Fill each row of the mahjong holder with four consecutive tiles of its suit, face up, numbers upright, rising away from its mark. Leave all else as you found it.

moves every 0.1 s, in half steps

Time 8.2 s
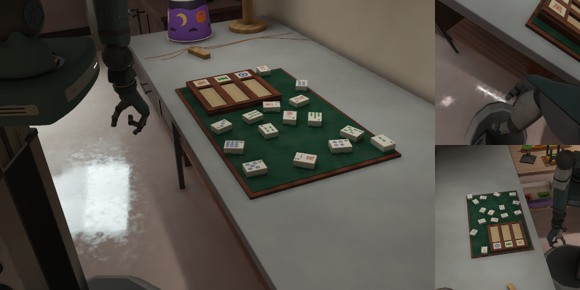C532 R420651526444583500582555518034t515513625i515580626m506543574e428500517

R536398491478554512500
R547408486478560512500
R559422481477564510500
R567436476477568510500
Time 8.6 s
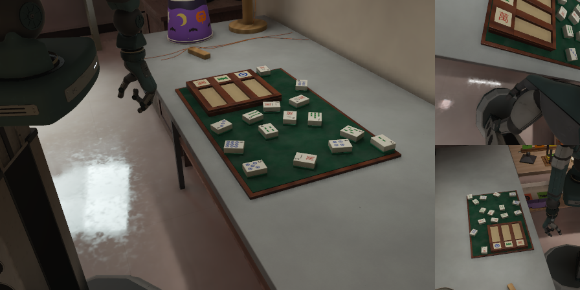C532 R430628523440579515573561470034t515513625i515580626m506543574e428483501

R575452472476572509500
R579466468477572508500
R581478463476574506500
R582486462476576506500
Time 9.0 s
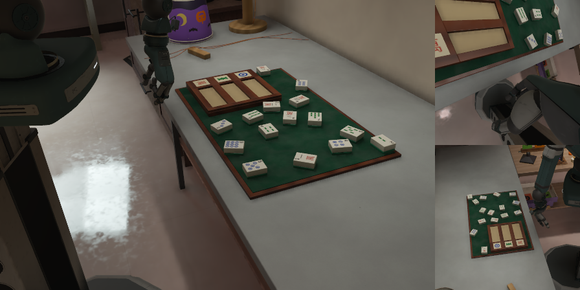C532 R445619518447579530546557432034t515513625i515580626m506543574e435480491

R583488464474576505500
R586488464473576503500
R586486464472576505500
R585488462469574504500
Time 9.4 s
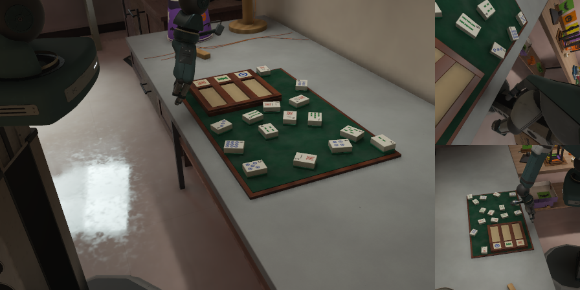C532 R467616508467586540491539408034t515513625i515580626m506543574e445483485

R582498454467576503500
R580508442465578503500
R572520431462576506500
R561530424463572507500
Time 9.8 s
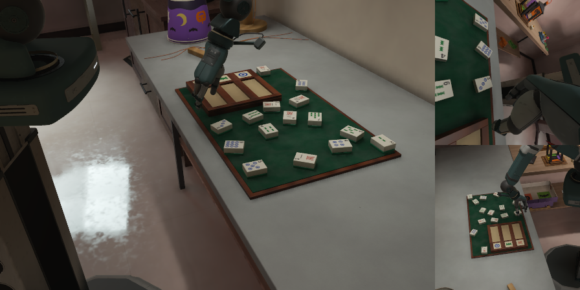C532 R485617495484594529440514421034t515513625i515580626m506543574e459493480

R543530435470556506500
R526524454477538505500
R511516479487520501500
R502510496
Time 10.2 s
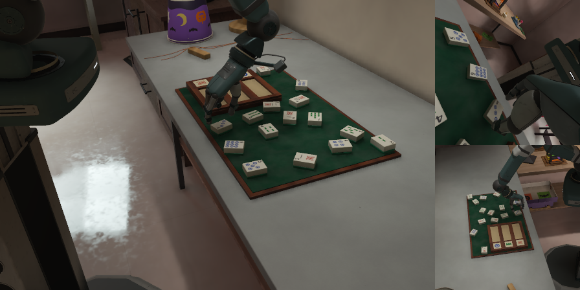C532 R492622484487598518419500442034t515513625i515580626m506543574e467501475

R499506501
hold
hold
hold
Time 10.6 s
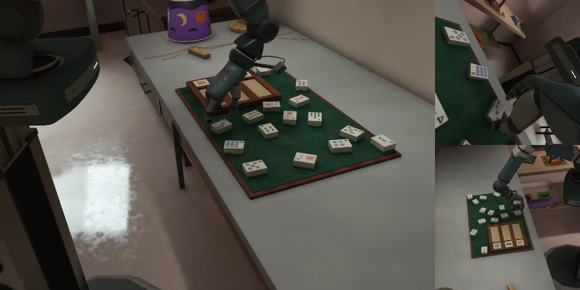C532 R492623484488598517418500442034t515513625i515580626m506543574e468502476

R500510503
R500520503
R500524503
R500522500t500505500i500495500
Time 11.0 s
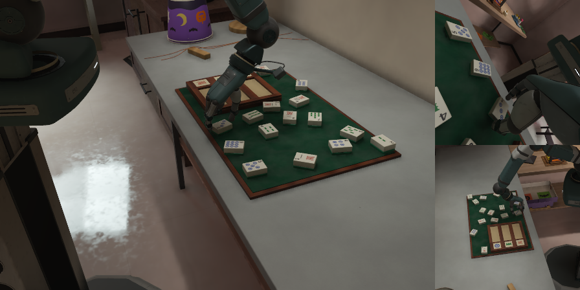C532 R492627484488598517418500442034t515513625i515580626m506543574e469504476

R500514500
R500506500t500505500i500495500
R500502500t500505500i500495500
Rt500501500i500498500
Rt500503499i500496499m500500499
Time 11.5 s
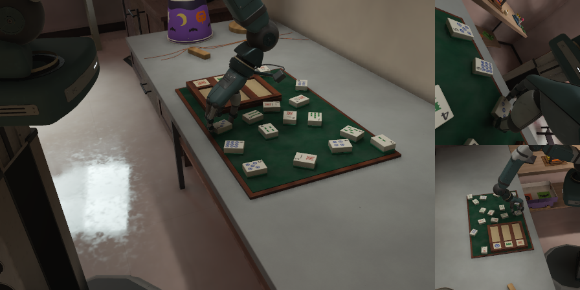C532 R492629484488598517418500442027t515517625i515575626m506543574e470505477

R500498500501498501500t500507499i500492499m500500497
R501486504504494499500t501511498i501489498
R505470512510488496500i501490498m500500497
R510454529524470491500t500512498i501489498m500500497
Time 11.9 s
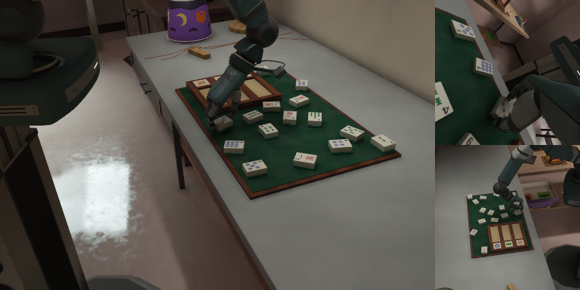C532 R492627485488597519420502440026t515518624i515574625m506543572e468503477

R517446545537450487500m500500497
R523454557546432482500m500500497
R530470565548422478500m500500497
R531488569546416476500
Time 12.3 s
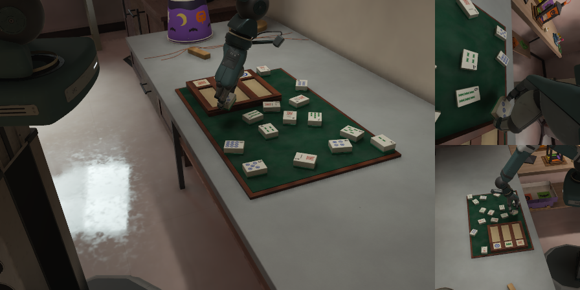C532 R497616498485589543459534416025t515519624i515574625m506544567e460492477

R533498571542410472500m500500497
R531500572536408472500
R533500573531408469500
R533500576525408466500m500501498
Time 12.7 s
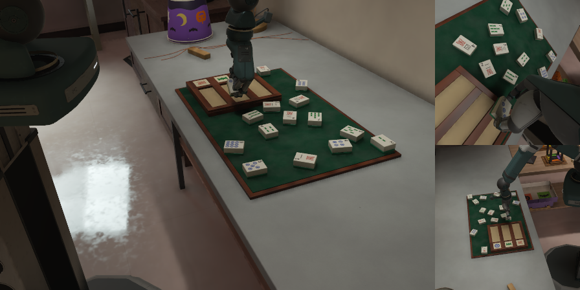C532 R502616512470580552517558420025t515519624i515574625m506544565e456490481

R534500578523406463500
R532500579517406460500
R528498580512406457500
R527498582507408455500
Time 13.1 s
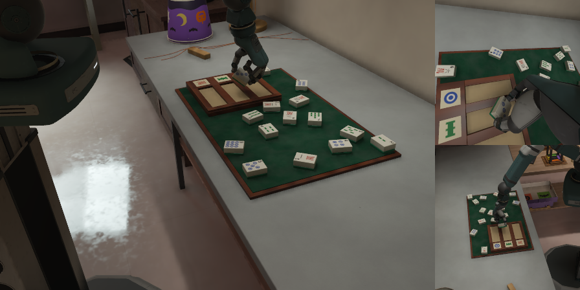C532 R510616531460585536581550471026t515519624i515574625m506545563e455492486

R524498582503410451500
R520506572500422453500
R516510559499438460500
R510516540498460472500
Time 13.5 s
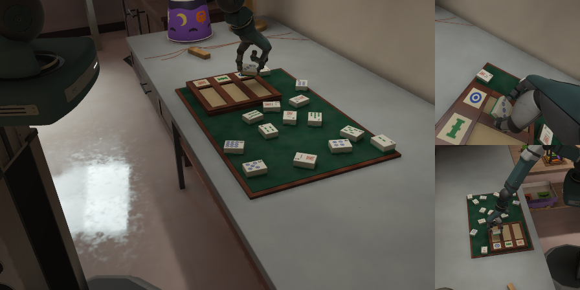C532 R514616544473595517595524520026t515519624i515574625m506545563e454495491

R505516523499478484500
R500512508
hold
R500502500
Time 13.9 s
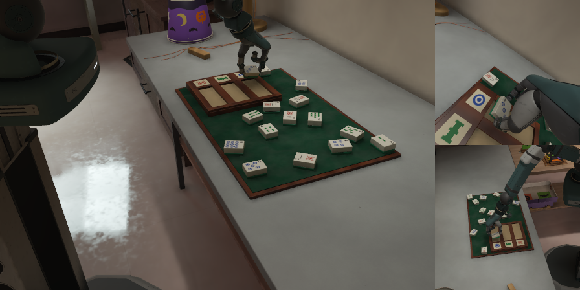C532 R516619548480597513593514533026t515519624i515574625m506545563e455497493

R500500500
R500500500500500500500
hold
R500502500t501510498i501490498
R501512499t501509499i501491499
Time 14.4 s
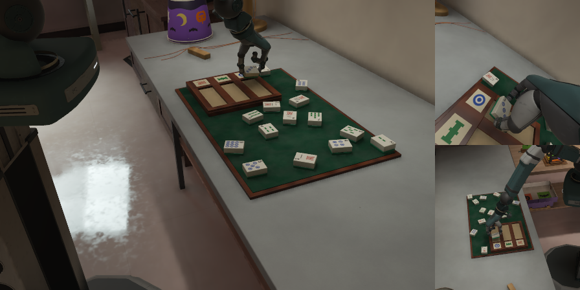C532 R516620548480597513593514533026t515518624i515574625m506545563e455498493

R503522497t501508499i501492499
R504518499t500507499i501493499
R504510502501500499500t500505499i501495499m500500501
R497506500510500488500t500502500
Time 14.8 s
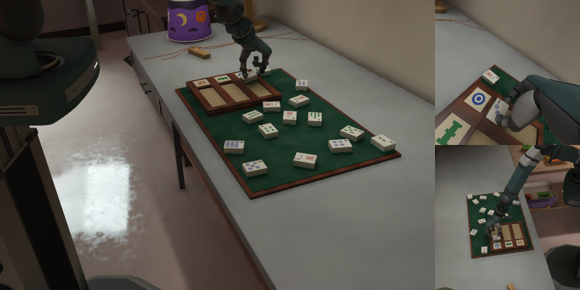C532 R517623548482597514593512533016t516525623i516568624m506545563e456500494

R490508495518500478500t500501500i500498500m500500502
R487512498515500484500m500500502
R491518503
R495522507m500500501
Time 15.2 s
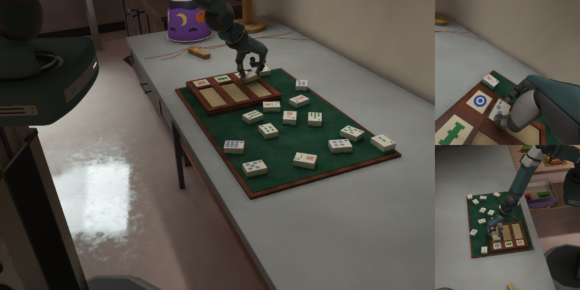C532 R515622549491597522594501534018t518524623i515569625m506545565e456499494

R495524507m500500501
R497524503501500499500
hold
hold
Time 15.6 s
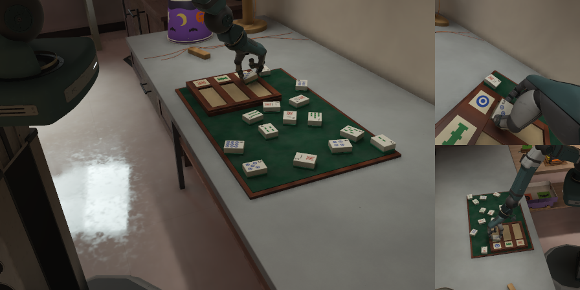C532 R515624550491597523594501534021t519522623i515571625m506545566e456500495

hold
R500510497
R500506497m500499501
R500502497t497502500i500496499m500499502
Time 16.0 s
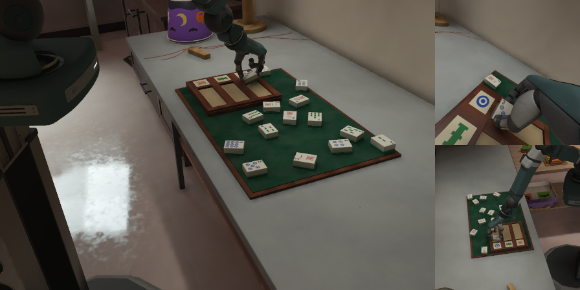C532 R515623550491597523594501534021t518522624i515571625m506544567e455499495

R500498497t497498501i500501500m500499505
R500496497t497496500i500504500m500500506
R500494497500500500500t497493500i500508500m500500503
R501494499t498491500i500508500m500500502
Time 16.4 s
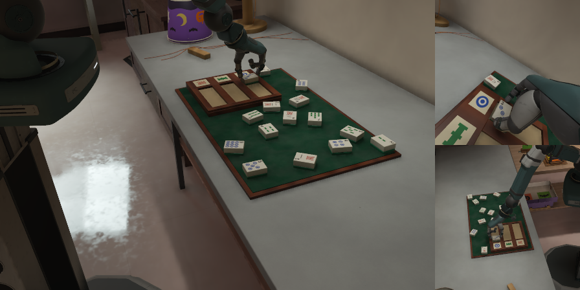C532 R515622550491597523594501534028t515517624i515577625m506543572e455499495

R501494499t499495500m500500502
Rt500498500
hold
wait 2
R505490493
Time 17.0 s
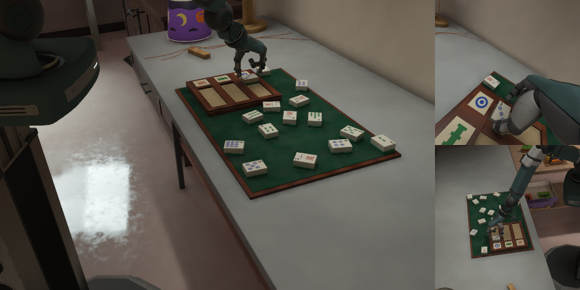C532 R515622549491597523594501534034t515513624i515580625m506543574e455498494

R509482481499502499500
R520478454496504498500
R534480428494506497500
R543488405493510495500
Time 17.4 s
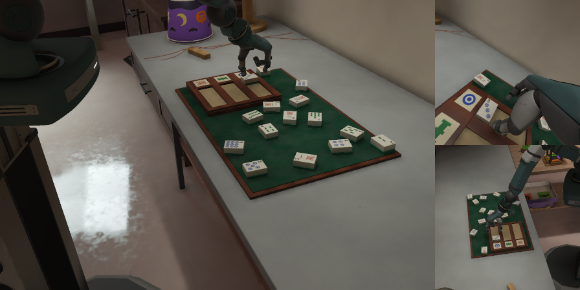C532 R519618540493598521595500531034t515513624i515580625m506543574e455494489

R551496393492512497500
R552500386490512498500
R554500385489512497500
R554500385490510495500
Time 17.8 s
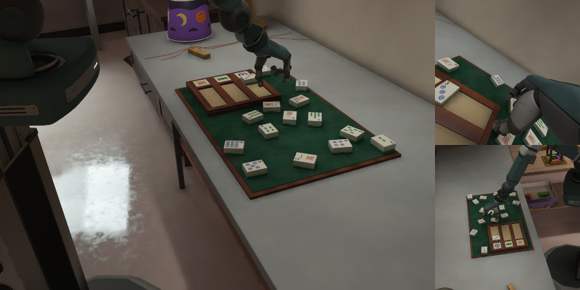C532 R529617520496599516597500524034t515513624i515580625m506543574e460493479

R554500385492512497500
R555500383490512498500
R555500383490510498500
R554500382490510498500
